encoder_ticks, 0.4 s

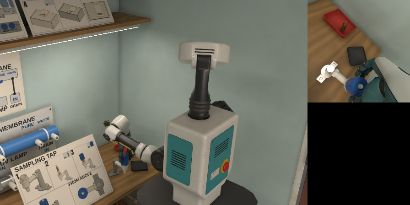R joints 36 -5 62 -25 -97 86, 549 -244 904, -2 28 -96, 6 -96 -28, 45, tips 15 16 124, 24 77 125, 6 77 125, -10 42 57, -22 42 52. Torso joints 446. Base. Camera -537 869 1902, 58 -71 -40, -77 -64 3
2456,1994,2752,1765,945,3024,45,15,16,124,24,77,125,6,77,125,-10,42,57,-22,42,52,446,0,0,2048

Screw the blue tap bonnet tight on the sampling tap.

2395,2030,2880,1905,1072,2404,46,15,16,124,24,77,125,6,78,125,-10,40,62,-21,40,58,446,0,0,2048
